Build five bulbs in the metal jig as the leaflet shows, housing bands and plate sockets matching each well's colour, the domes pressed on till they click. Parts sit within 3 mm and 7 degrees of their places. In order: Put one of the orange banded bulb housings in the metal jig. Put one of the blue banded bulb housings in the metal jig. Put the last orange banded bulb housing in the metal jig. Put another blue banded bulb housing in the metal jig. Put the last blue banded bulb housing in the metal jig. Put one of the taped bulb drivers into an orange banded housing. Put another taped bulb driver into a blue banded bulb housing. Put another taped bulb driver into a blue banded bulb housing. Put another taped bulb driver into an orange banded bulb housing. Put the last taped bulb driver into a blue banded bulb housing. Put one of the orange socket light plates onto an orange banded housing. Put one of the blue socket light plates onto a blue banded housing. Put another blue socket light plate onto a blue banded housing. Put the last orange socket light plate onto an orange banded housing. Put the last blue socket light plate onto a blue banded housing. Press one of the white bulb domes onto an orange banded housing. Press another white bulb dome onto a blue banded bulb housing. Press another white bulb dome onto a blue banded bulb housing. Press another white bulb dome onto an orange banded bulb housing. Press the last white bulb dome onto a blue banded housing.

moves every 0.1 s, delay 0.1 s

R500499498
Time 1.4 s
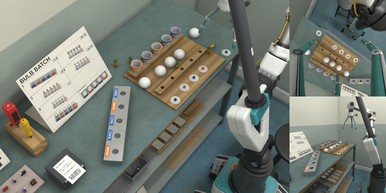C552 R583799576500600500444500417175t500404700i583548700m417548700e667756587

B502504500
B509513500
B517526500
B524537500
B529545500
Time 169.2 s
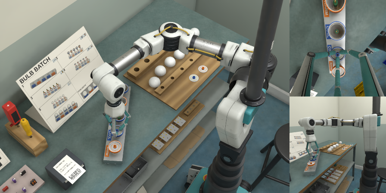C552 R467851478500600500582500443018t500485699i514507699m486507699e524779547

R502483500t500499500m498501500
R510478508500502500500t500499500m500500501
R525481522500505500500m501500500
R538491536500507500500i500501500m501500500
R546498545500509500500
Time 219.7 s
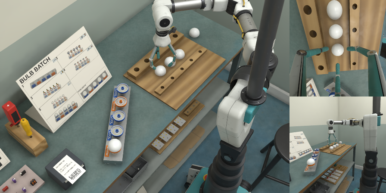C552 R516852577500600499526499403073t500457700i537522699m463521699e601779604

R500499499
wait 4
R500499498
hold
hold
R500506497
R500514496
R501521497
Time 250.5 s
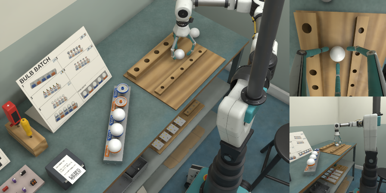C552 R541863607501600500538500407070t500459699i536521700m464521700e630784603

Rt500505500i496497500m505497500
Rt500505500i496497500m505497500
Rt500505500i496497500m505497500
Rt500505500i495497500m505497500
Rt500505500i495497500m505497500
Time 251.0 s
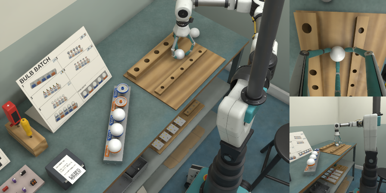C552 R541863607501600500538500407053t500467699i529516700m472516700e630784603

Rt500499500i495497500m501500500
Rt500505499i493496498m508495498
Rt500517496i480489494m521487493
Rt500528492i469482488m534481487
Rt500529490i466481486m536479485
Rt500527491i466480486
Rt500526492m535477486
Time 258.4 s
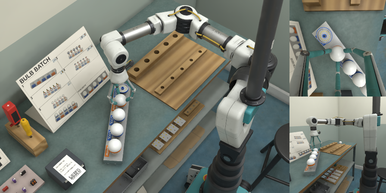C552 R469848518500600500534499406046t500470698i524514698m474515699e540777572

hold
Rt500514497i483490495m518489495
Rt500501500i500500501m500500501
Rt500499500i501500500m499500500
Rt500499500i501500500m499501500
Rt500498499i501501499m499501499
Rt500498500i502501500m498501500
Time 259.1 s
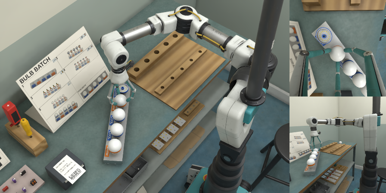C552 R469848518500600500534499406051t500467698i527515699m472517699e540777572

Rt500491501i509506500m492504500
Rt500490501i509506500m492504500
Rt500494501i507504501
hold
R500493499
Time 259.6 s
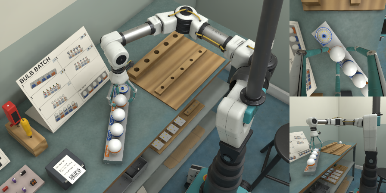C552 R469848518500600500534499406072t500457699i537521699m464521699e540777572

R500482499
R505472505500501500500t500499500
R513468516500502500500
R524475531500504500500
R533487544500505500500
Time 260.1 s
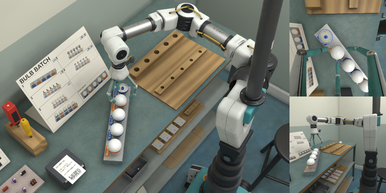C552 R472840521500600500533500406073t500457699i537521700m463521699e544773576

R539498552500506500500
R541504555500506499500
R542506555500506499500
R542506554501507499500
R542505554501507499500
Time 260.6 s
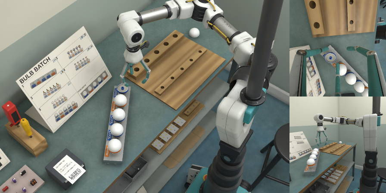C552 R488839544500600499524499403073t500457699i537521700m463521699e566775592

R542505554501507499500
R541505555500506499500e559502522
R541505555500506499500e557504518
R541505555500506500500e559503515
R542505555500507500500
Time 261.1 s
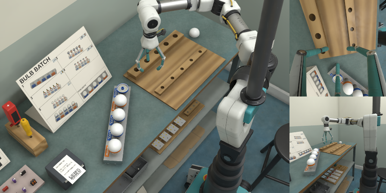C552 R505842568500600499515499401073t500457699i537521700m463521699e590776602

R542505555501507500500
R542505555501507499500
R542505555501506499500
R541505555500506499500
R542505555500506500500
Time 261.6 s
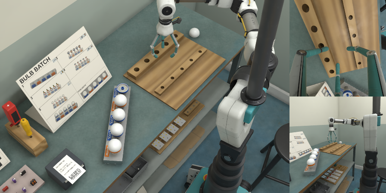C552 R523845593500600500505500400073t500457699i537521700m463521699e613778604

R542506555501507500500
R542505555501507500500
R541505555501507500500
R541505555501506499500e529500495
R542505555501506499500e525499495
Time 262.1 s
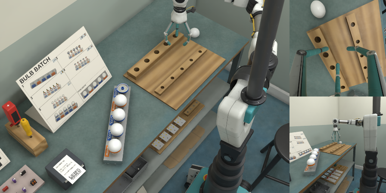C552 R540848618500600499495499400073t500457699i537521700m463521699e630780603

R542505555501506500500
R542504555501507500500
R540505552501507500500
R536505548501506500500
R528508537501505500500
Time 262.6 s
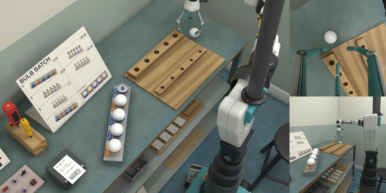C552 R558850642500600499486499401073t500457699i537521700m463521699e638780601

R519511523
R510510510
R504506503
R501502500
hold
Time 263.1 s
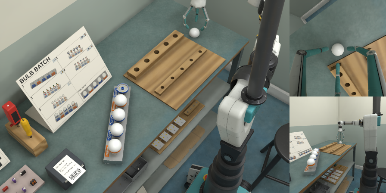C552 R564854650500600500482500402073t500457699i537521700m463521699e639781601

hold
R500499498
hold
hold
R500501498500493500500
R501504498500486500500
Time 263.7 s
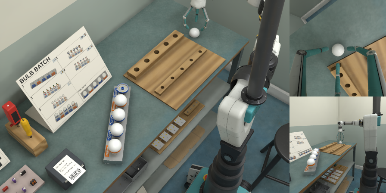C552 R564855650500600500484500401073t500457699i537521700m463521699e639781601

R501509497500480500500
R501512497500479500500
R501516498500485500500
R501519498500492500500
R501518498
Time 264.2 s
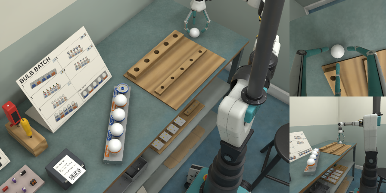C552 R564861650500600500508500400073t500457699i537521700m463521699e639783601

R500514498
hold
R500502499
hold
hold
hold
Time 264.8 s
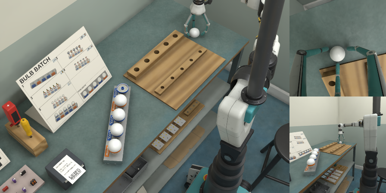C552 R564865650500600500509500400073t500457699i537521700m463521699e639784601

Rt500505500i495497500m504498500
hold
Rt500505500m504498500
R500499498t500505500i495497500m504498500
Rt500505500i495497500m504498500
Rt500505500i495497500m504498500
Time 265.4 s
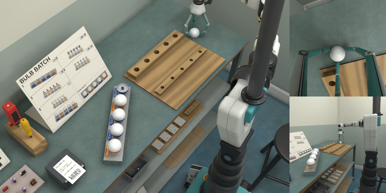C552 R564865650500600500509500400058t500465699i530517700m469518699e639784601

Rt500505500i495497499m504498500
Rt500505500i495497499m504497500
Rt500501500i499499500m500499500
Rt500510498i487492497m513492497
Rt500521494i474484491m526485492
Rt500529490i464479485m535480486
Rt500528491m534480487
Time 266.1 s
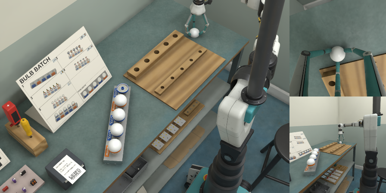C552 R564865650500600500509500400047t500470699i525515699m473516699e639784601

Rt500526492
Ri466479486
Rm534479486
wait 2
R499487497
R497476494
R487467484500499500500
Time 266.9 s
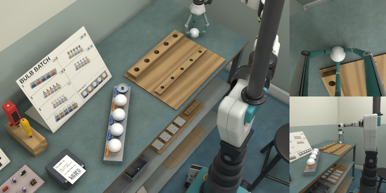C552 R564864650500600500509500400047t500471698i525515699m474517699e639783601

R478467472e491491503
R467474460500498500500
R461482453500497500500
R458488448
R456490447500497500500
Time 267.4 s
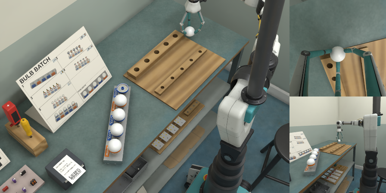C552 R553853636500600500511500401047t500471698i525515699m474517699e634781602

R456491447500497500500
R457492447499497500500
R457492447499497500500e467497505
R457492448499497500500e465496504
R457491448500497500500e462495503
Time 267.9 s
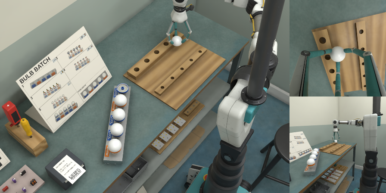C552 R534850614500600500516500401046t500471698i525515699m474517699e621780604

R457491447500497500500
R457491447500497500500
R457492447499497500500
R458492448499497501500
R458492448499497501500
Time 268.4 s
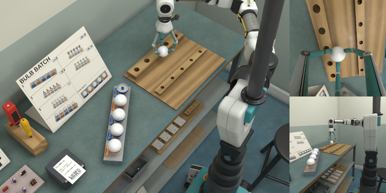C552 R516847592501600500520500402046t500471698i525515699m474517699e601778604

R457491448500497501500e449494491
R457491447500497500500t500525493m534478486
R457491447500497500500
R458492447
R457492448500498501500
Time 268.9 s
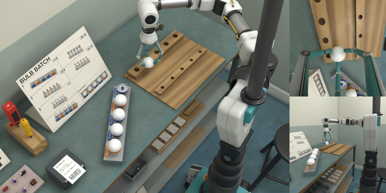C552 R497844569501600500524499403046t500471698i525515699m474516699e578776598

R457492448500497501500
R457492448500497501500
R458492449500497501500
R461493452500497501500
R466495458
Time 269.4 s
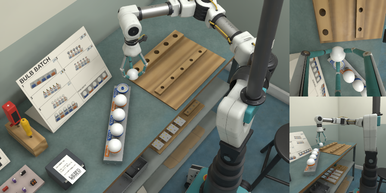C552 R479841548501600500528499404046t500471698i525515699m473516699e556774586

R477500470
R487505482500499501500
R495506492
R498504497
hold
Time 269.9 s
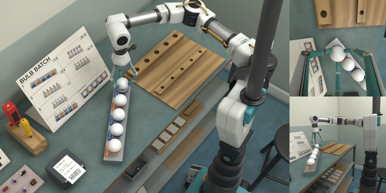C552 R471842538500600499530499405047t500471698i525515699m473516699e549775581

R500500498
hold
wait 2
R501504499
R501509499
R500512499500500499500
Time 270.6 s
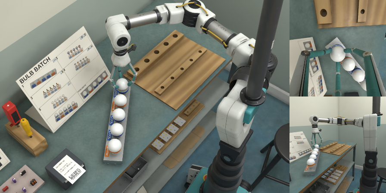C552 R471843538500600499530500405047t500471698i525515699m473516699e549776581

R500511499
R500509499
R500507499
R500504499
hold
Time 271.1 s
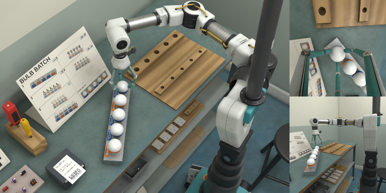C552 R471848538501600499530499405047t500471698i525515699m474516699e549778580

hold
R500506498
R500510498
R501514498501500500500
R500517499t500525493i465481486
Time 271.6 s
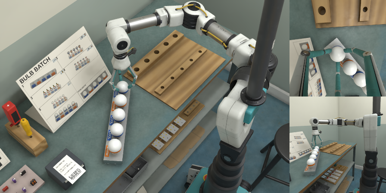C552 R471848538500600499530499405047t500470698i525514699m474516698e549778580

R500517499t500527492i466480487m533480488
R500515499
R500507500
R500500500
R500494499
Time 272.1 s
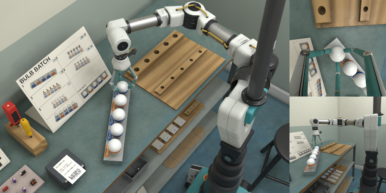C552 R471848538500600500530500405047t500470698i525514698m474516698e548778580

R500490499
R501489499
hold
hold
hold
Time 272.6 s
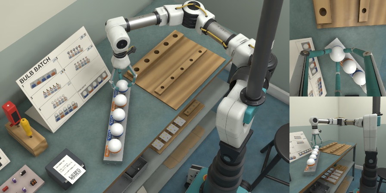C552 R471846538500600500530500405047t500470698i525514699m474516699e549777580

hold
R500498498
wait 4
R501503499
R501506499
R501508499
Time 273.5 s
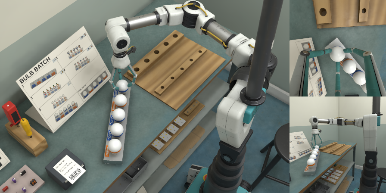C552 R471846538500600500530500405047t500470698i525514699m474516699e549777580

R500507499
hold
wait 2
Rt500514497i482490495m517490495
Rt500499500i500500501m500500501
Ri501500500m499500500
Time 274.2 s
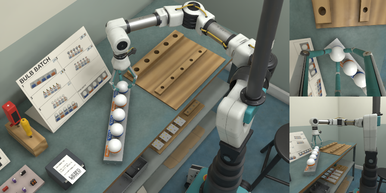C552 R471848538500600500530500405051t500468698i527515699m472517699e549778580

Rt500499500i501500500m499501500
Rt500499500i501501500m499501500
Rt500498500i502501500m498501500
Rt500490501i509506500m492504500
Rt500484501i514509500m488506500
Rt500486501i514508500m488507500
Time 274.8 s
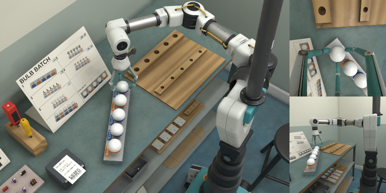C552 R471848538500600500530500405071t500457699i536521699m464521699e549778580

hold
hold
hold
R501493498
R501482498
R500467497
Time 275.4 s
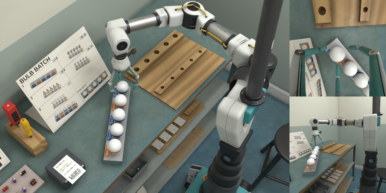C552 R471847538500600500530500405087t500450700i544525699m457525699e549777580

R500454494
R499448484
R498448472e490470486
R498455461e485474481
R498463456
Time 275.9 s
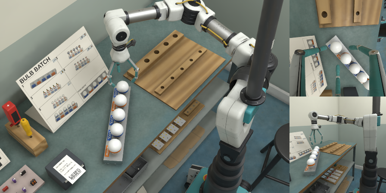C552 R470828532500600500530500405088t500450700i544525699m457525699e546766576

R498472459
R498480468
R499488479
hold
R500497495
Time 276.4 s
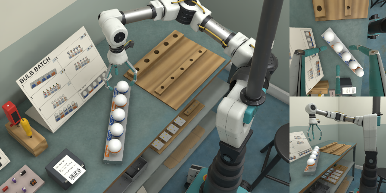C552 R470819518500600500530500405088t500450700i544525699m457525699e540762569

hold
hold
hold
hold
hold
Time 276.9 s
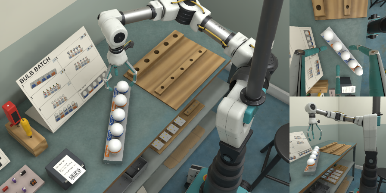C552 R470818518500600500530500405088t500450700i544525699m457525699e540762569

hold
hold
hold
hold
hold
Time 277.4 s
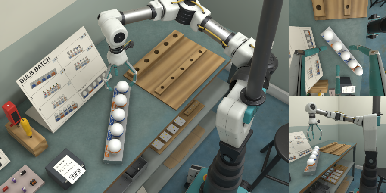C552 R470818518500600500530500405088t500450700i544525699m457525699e540762569

done
